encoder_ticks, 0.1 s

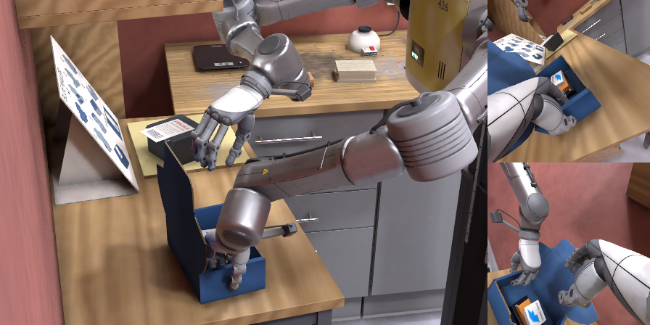R joints 69 34 -80 120 15 -72 78, 597 86 227, 32 12 -94, 79 51 33, 48, tips 13 19 134, 25 83 135, 7 84 136, -12 84 131. L joints 72 58 -95 96 120 -33 -57, 611 207 36, 0 0 -100, -8 100 0, 4, tips 17 -42 133, 23 -61 135, 7 -62 134, -12 -61 131. Torso joints 863. Base. Camera 896 1332 911, -23 -85 -47, -96 27 -1
2834,2430,1136,3417,2217,1227,2936,48,13,19,134,25,83,135,7,84,136,-12,84,131,2867,2710,970,3137,3412,1669,1399,4,17,-42,133,23,-61,135,7,-62,134,-12,-61,131,863,0,0,2048

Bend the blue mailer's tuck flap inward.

2837,2393,1153,3418,2180,1106,2999,45,13,21,134,25,80,135,7,81,136,-12,81,131,2866,2709,970,3136,3411,1670,1400,0,10,-70,120,22,-44,127,6,-54,131,-11,-57,129,863,0,0,2048
